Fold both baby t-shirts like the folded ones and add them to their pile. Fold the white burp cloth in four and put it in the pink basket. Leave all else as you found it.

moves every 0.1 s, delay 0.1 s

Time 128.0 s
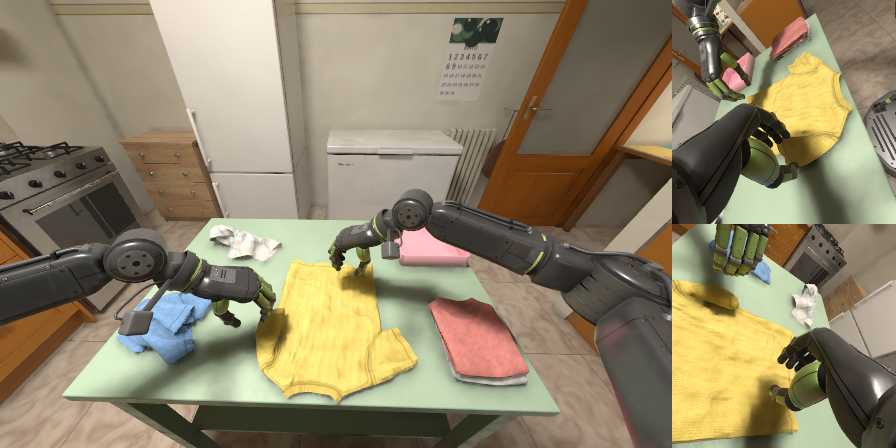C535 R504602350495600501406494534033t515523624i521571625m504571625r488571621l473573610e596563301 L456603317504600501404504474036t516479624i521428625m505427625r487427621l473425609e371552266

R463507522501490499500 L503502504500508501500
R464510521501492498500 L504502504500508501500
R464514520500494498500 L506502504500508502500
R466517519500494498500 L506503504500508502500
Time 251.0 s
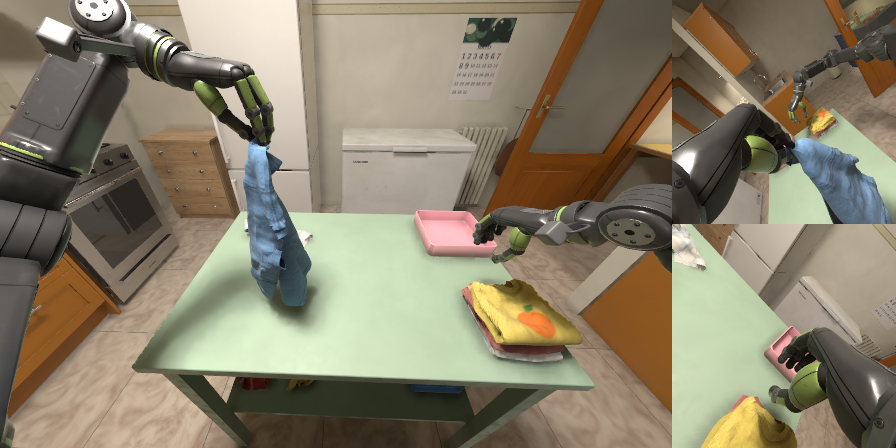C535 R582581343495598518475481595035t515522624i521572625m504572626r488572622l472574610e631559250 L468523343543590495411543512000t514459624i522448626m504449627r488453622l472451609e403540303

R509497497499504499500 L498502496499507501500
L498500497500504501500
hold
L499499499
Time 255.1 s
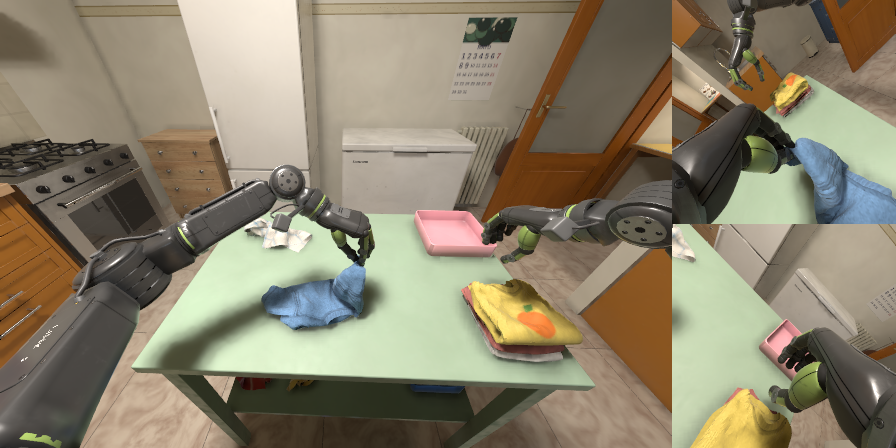C535 R585580342496599517479483596035t515522624i521572625m504572626r488572622l472574610e632558249 L512588343526597495405526516000t514458624i522448626m504448627r488453622l472451609e418567311

L522524499501499502500
L523523499
L524523499500499502500
L524523499501499502500
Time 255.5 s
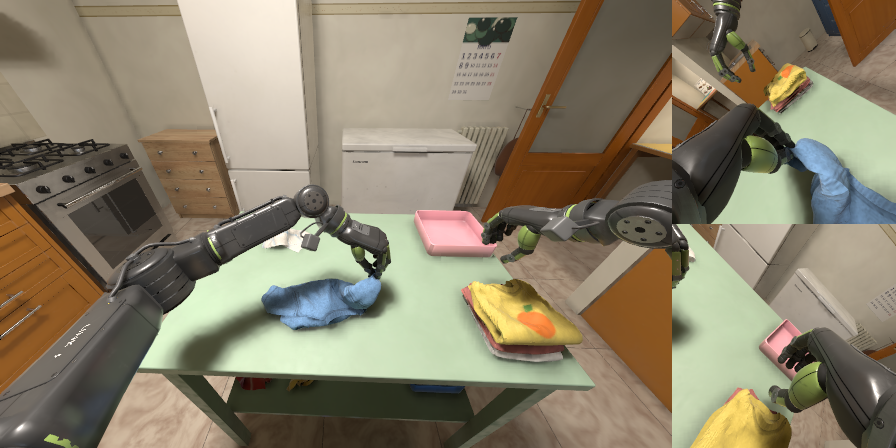C535 R585580342496599517479483596035t515522624i521572625m504572626r488572622l472574610e632558249 L523599343523597496404523515000t514458624i522448626m504448627r488453622l472451609e426571312

L524522499501499502500e522504503
L525521499501499502500
L525521499
L524521499501499502500
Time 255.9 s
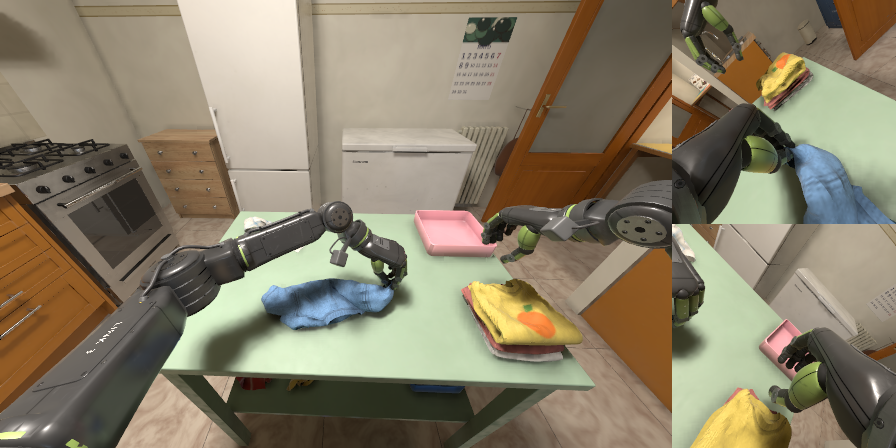C535 R585580342496599517479483596035t515522624i521572625m504572626r488572622l472574610e631558249 L534609343519598497403520514000t514458624i522448626m504448627r488453622l472451609e435573314

L519516499
L514510499
L507505499
hold
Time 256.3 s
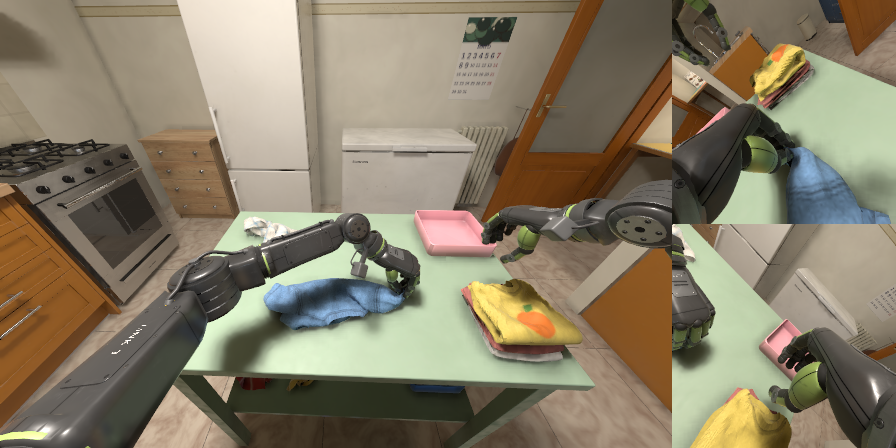C535 R585580342496598517479483596035t515522624i521572625m504572626r488572622l472574610e631558249 L541616343518598497403518513000t514458624i522448626m504448627r488453622l472451609e444576313

hold
hold
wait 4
L501499500t506463480i497521490m501513493r499498500l500498501
L503500500t504484492i498504497m500499497r499489501l498492501
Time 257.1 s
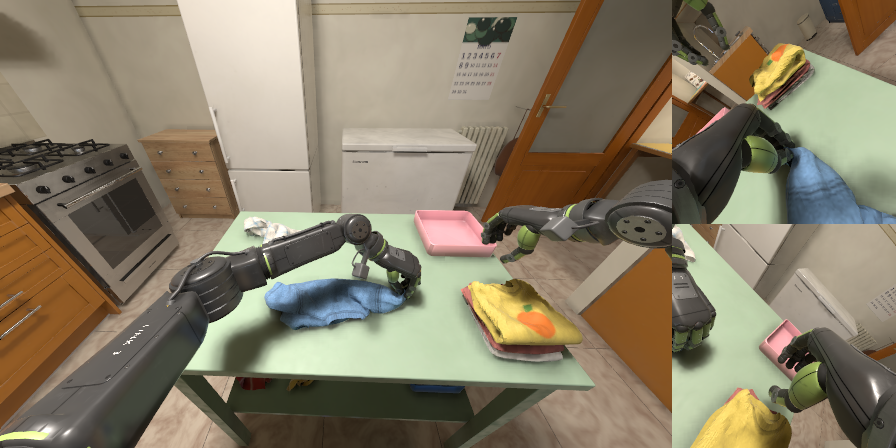C535 R585580342496598517479483596035t515522624i521572625m504572626r488572622l472574610e631558249 L541616343518598497403518513000t514458624i522448626m504448627r488453622l472451609e445576313

L504500499t501510499i499486500m498489498r499479500l499482501
L504500499t501520500i499482500m498485499r500479500l500480500
L504499499t502524501i500482499m498485498r501486499l501486499
L504498499t500515501i500490499m499489499l501493499
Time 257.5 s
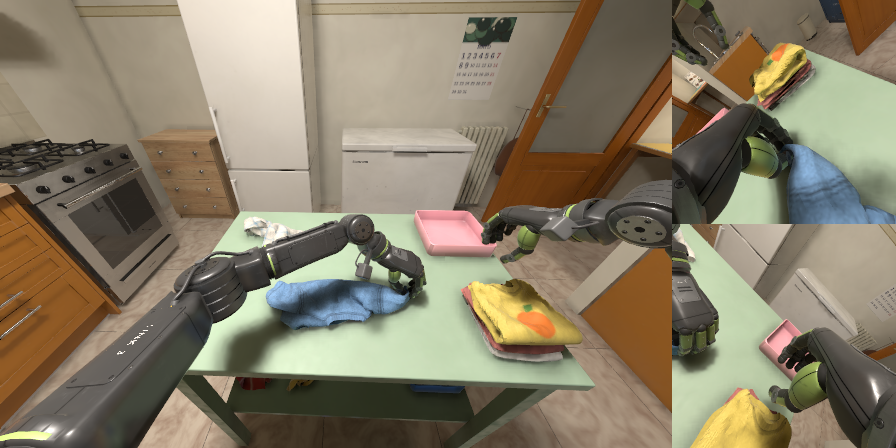C535 R585580342496599517479483596035t515522624i521572625m504572626r488572622l472574610e631558249 L543616343518598497403518513011t515464623i521437626m504439626r487435622l471435610e447576313

L504498499t500505500i500497499m499495499l501496499
L504497499i500501500r500499500
L504497499t500499500
L504496500
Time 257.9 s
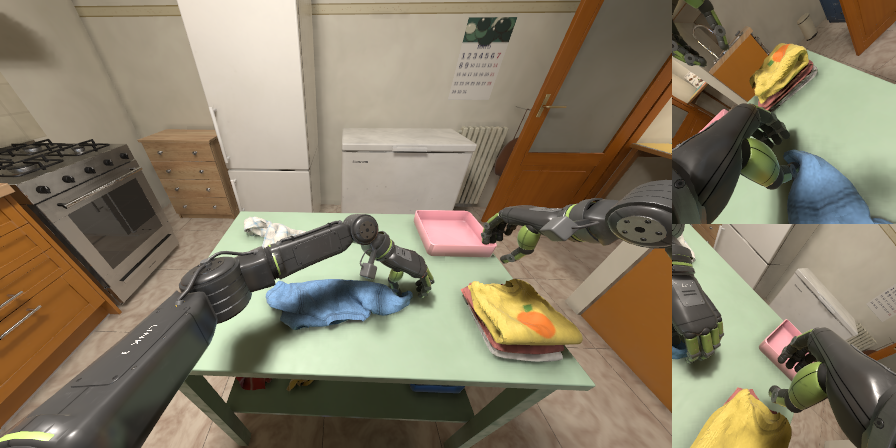C535 R585580342496599517479483596035t515522624i521572625m504572626r488572622l472574610e631558249 L545616343518598497403518513035t515479624i521428625m504429625r488429622l472427609e449576313

L504496500
L503496499
hold
L500498499
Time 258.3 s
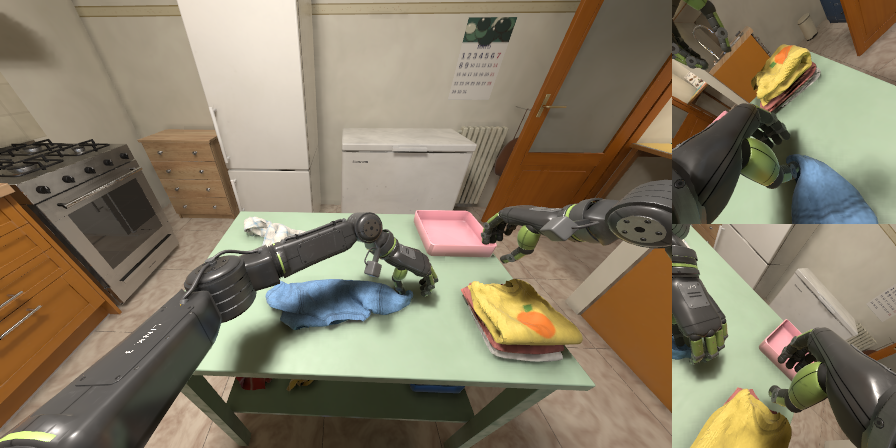C535 R585580342496598517479483596035t515522624i521572625m504572626r488572622l472574610e631558249 L547615343518598497403518513034t515478624i521429625m504428625r488428622l472426609e451575313

hold
hold
L498490499500498501500
L497480498500496502500e497484504
L495471496501493503500e491477505
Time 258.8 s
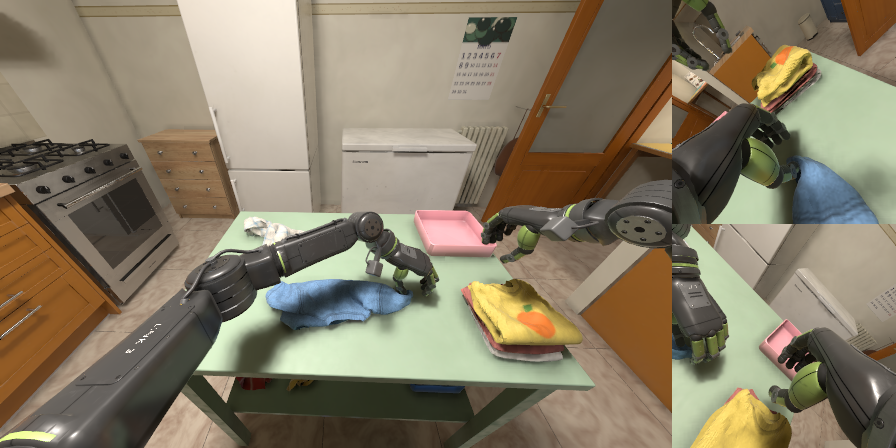C535 R585580342496599517479483596035t515522624i521572625m504572626r488572622l472574610e631558249 L548614343517598497402518512034t515478624i521429625m504428625r488428622l472426609e451574313

L491468495501490504500e487474505
R497500499499500499500 L484472495500487503500e479476504
R495500498498500499500 L478479495499485502500
R493501498 L470484495499484501500
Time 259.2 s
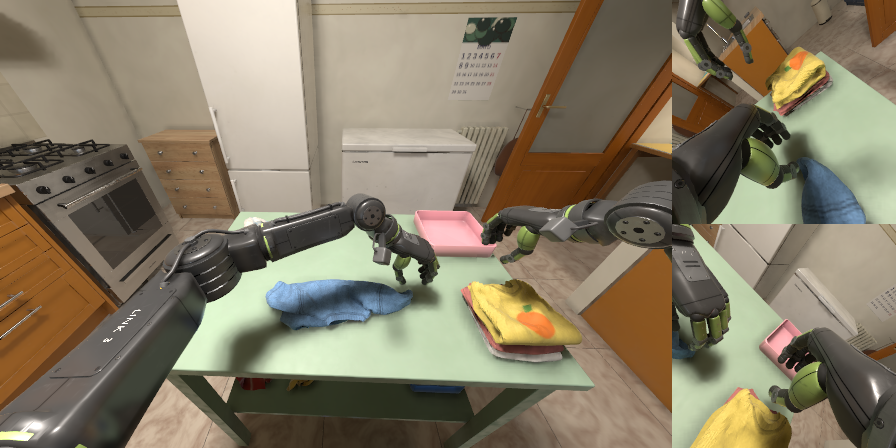C535 R585580342497599516479483596035t515522624i521572625m504572626r488572622l472574610e631558249 L544602342513599500401513498034t515478624i521429625m504428625r488428622l472426609e444564316

R491502498499500500500 L464486495500484501500
R489503497498500500500 L460488495500484502500
R488504496 L458489495499484502500
R488504497499500499500 L457491495499485501500e462487490
